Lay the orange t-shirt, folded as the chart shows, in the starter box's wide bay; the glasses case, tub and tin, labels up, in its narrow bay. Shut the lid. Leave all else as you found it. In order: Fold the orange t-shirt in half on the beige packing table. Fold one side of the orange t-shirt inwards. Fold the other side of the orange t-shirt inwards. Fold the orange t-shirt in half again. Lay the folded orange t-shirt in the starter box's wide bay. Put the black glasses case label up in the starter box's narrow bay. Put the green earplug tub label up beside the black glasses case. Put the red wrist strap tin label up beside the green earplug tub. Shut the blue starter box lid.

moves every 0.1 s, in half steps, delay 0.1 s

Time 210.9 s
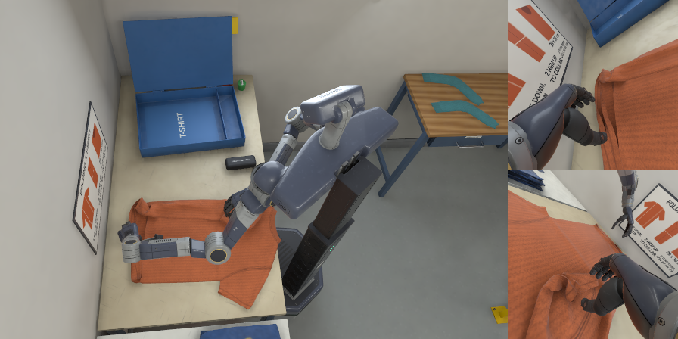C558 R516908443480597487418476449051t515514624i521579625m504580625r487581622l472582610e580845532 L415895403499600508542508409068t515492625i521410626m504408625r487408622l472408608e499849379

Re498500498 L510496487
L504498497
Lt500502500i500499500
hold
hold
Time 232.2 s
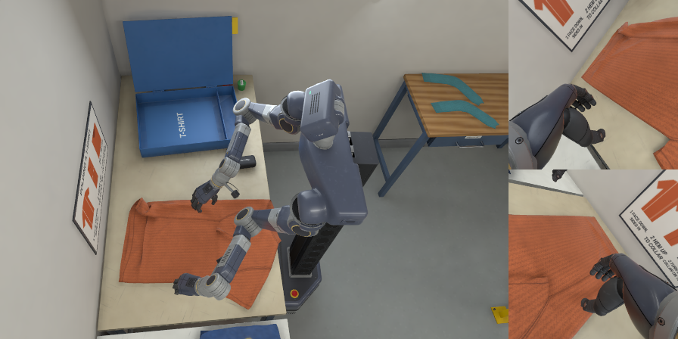C558 R483893443500600500415500447051t515514624i521579625m504580625r487581622l472582610e521840535 L474888355501600500594499465052t515487624i521420625m504420625r487419622l472418610e527854409

R507498527500508500500e514496518 L482500530502508502500 B501500520
R505500523500508500500e510494517 L482500528502508500500 B501500519
R503500523500506500500e512496516 L480500528500508500500 B501499518
R503498525500506500500 L482498526500506500500 B501499517
R505498525500506500500 L484498526500506500500 B501499517
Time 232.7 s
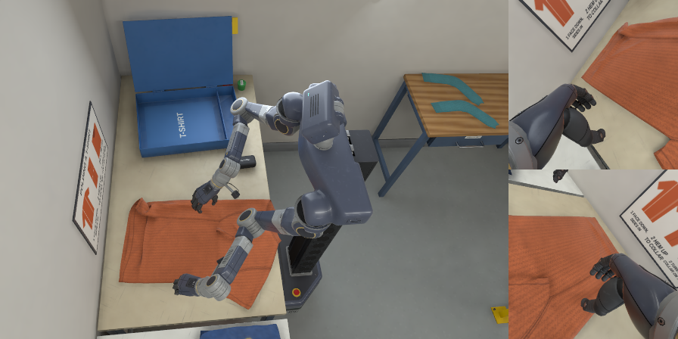C558 R483893443500600500416500446051t515514624i521579625m504580625r487581622l472582610e518839536 L474889354500600500594500465052t515487624i521420625m504420625r487419622l472418610e530854408

R505500523502506500500 L485498524500506500500 B500500517
R503500521502506500500 L487500523500506500500 B500500516
R504500519500506500500 L487498521500506502500 B501500515
R504498519500506500500 L485498520500506502500 B501499514
R504498519500506500500 L485500520500506500500e495492509 B501499513
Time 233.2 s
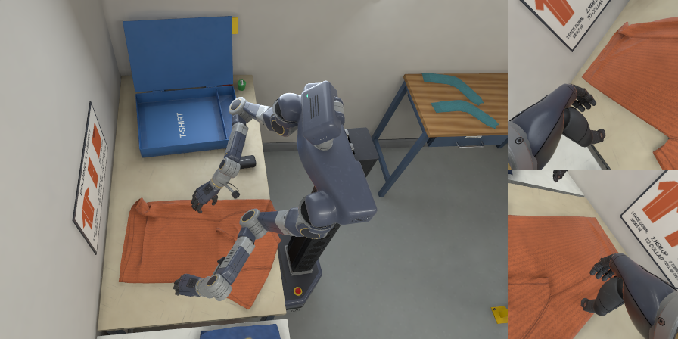C558 R483893443500600500416500446051t515514624i521579625m504580625r487581622l472582610e516839536 L475888354500600500594500465052t515487624i521420625m504420625r487419622l472418610e532853407

R504500519500506500500 L489500521500506500500 B500499512
R504500517500504500500 L489498519500504500500 B500500512
R504498513500504500500 L492498515500504500500 B500500511
R504498513500504500500 L492498513500504500500 B501500510
R502500512500504500500 L492500513500504500500 B501500510
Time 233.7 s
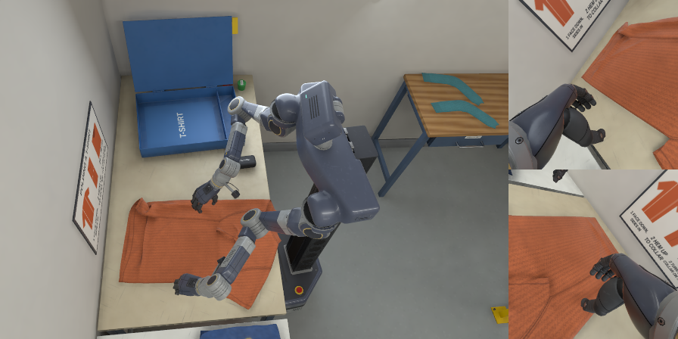C558 R483892443500600500416500446051t515514624i521579625m504580625r487581622l472582610e515838536 L475888354500600500594500465052t515487624i521420625m504420625r487419622l472418610e533852407

R500500512 L492500513 B500500509
R503500508502502500500 L492500511500502500500 B500499507
R505498509502504500500 L495498509500504500500 B500499506
R503498508 L497498510 B500500506
R501500506 L497498506 B500500505
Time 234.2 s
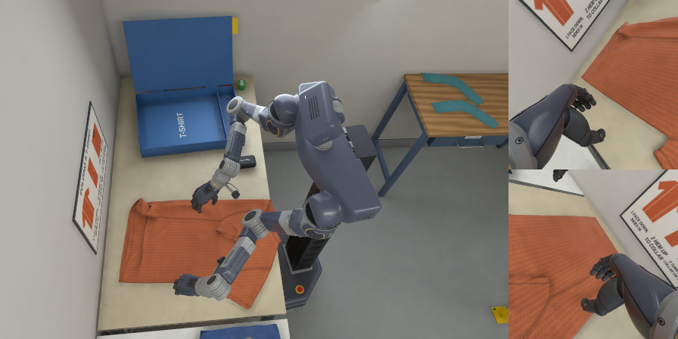C558 R483893443500600500416501446051t515514624i521579625m504580625r487581622l472582610e514838536 L475888354501600500594499465052t515487624i521420625m504420625r487419622l472418610e534852406

R503500504500502500500 L497500504500502502500 B501500504
L497500504 B501500504
R502498502
R502498502 L502498502 B500500501
hold
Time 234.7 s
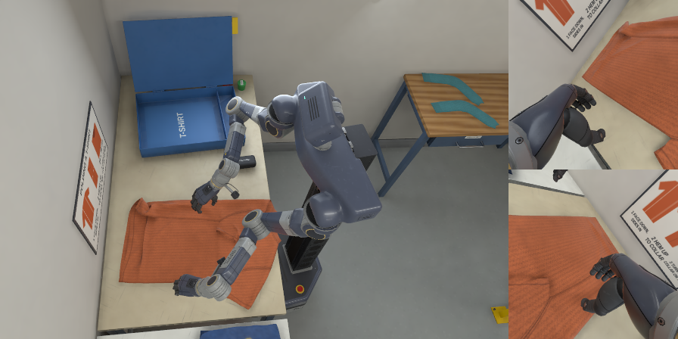C558 R483893443501600500416501446051t515514624i521579625m504580625r487581622l472582610e513838536 L474889354500600500594500465052t515487624i521420625m504420625r487419622l472418610e535852406

hold
hold
hold
R491500489500496500500 L510500499
R479500477500492500500 L522502499
R466502465500486500500 L535506496500502500500
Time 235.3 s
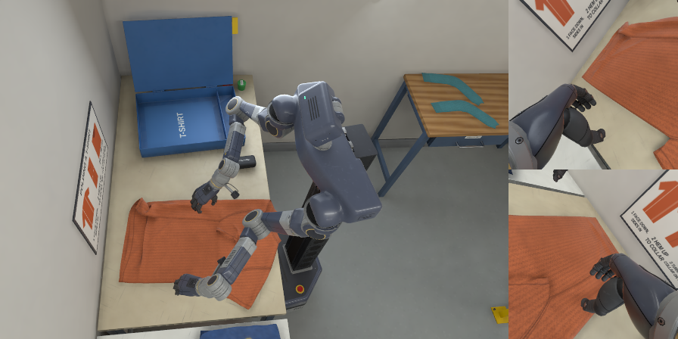C558 R482893442501600500416501445051t515514624i521579625m504580625r487581622l472582610e512838535 L475888354500600500594500465052t515487624i521420625m504420625r487419622l472418610e535852406

R456502454500480500500 L543508496
R447502445500478502500 L551508495
R443504440500478502500e440472452 L555508495500502500500
R441504440498476502500 L557508495
R441502442498476502500 L555510495e522514501
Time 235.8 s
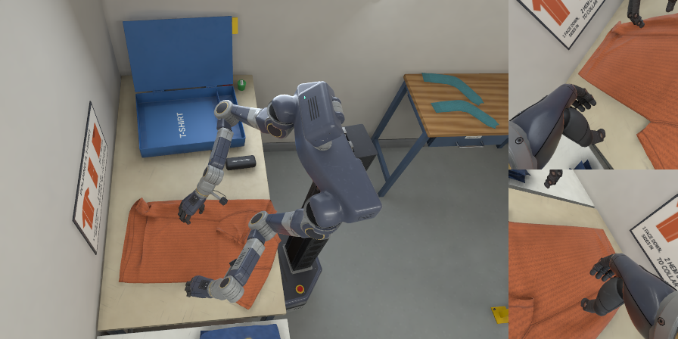C558 R469894429501600501427501431051t515514624i521579625m504580625r487581622l472582610e499833525 L487891353500600499593500464052t515487624i521420625m504420625r487419622l472418610e542857407

R441502442498476500500 L555510495502502500500e522512501
R441502440500476500500 L555508495e527514497
R439502440500476502500 L557508495500502498500e529514498
R441504442498476502500 L557510495500502498500e528514500
R441502442498478502500 L557510495500502500500e528512500
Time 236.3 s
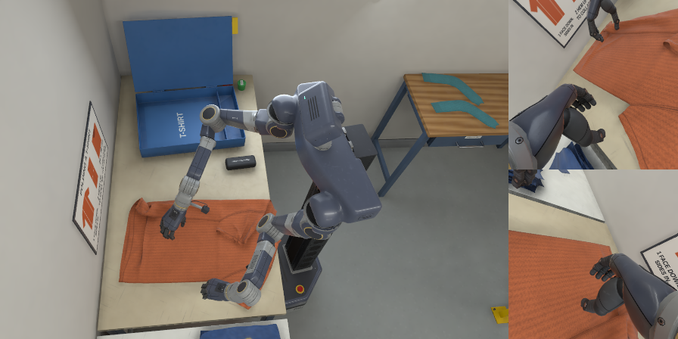C558 R453895413501600501445502416051t515514624i521579625m504580625r487581622l472582610e485824508 L502893352500600500593500463052t515487624i521420625m504420625r487419622l472418610e550861407

R441502442498478502500 L555510497500502500500
R445502444498478502500 L553508499
R450504451500480502500 L547508498502502500500
R462504463500484502500 L536506499
R475502475500488502500 L527504497500502498500
